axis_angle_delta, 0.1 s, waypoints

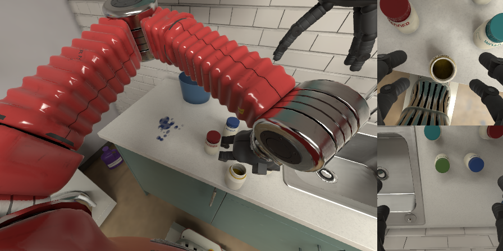R 528 -90 365, 0 0 -100, 0 100 0, 126, tips 18 -74 147, 18 74 147, -18 74 147, -18 -74 147. L 351 -15 160, 43 8 -90, 18 -98 0, 81, tips 18 52 147, 18 -46 147, -18 -46 147, -18 46 147. Camera 103 34 474, 65 29 -70, 41 -91 0

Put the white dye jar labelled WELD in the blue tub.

right position: 0.0 0.0 0.0; rotation: 0.63 -0.72 0.29 0.1
left position: 0.0 -0.3 -0.8; rotation: -0.55 0.80 -0.23 0.5; gripper: 7.6; thumb: 0.0 -0.5 0.0; index: 0.0 0.2 0.0; middle: 0.0 0.2 0.0; ring: 0.0 -0.2 0.0
